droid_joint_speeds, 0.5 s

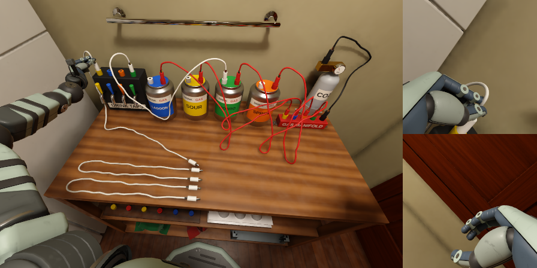R joints 144 21 -24 116 50 72 135, 495 -557 300, 98 -14 15, -16 -98 9, 26, tips 12 20 104, 20 59 105, 5 58 105, -8 34 55. L joints 118 63 28 62 -16 21 28, 675 605 253, 97 -23 -2, -23 -97 -2, 0, tips 17 -33 105, 24 -45 106, 6 -44 107, -8 -36 47. Torso joints 593. Base. Head 13 50. Camera 128 18 582, 62 15 -77, 23 -97 0

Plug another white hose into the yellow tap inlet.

[0.01, 0.00, 0.00, 0.01, 0.01, 0.01, 0.00, 0.68, 0.000, 0.000, 0.000, 0.000, 0.000, 0.000, 0.000, 0.000, 0.000, 0.000, 0.000, 0.000, 0.15, 0.02, -0.02, 0.04, 0.19, -0.10, -0.02, 0.79, -0.008, 0.079, 0.024, 0.014, -0.060, 0.014, 0.002, -0.057, 0.015, 0.000, 0.005, 0.015, 0.000, 0.000, 0.000, 0.000, 0.00, 0.00]
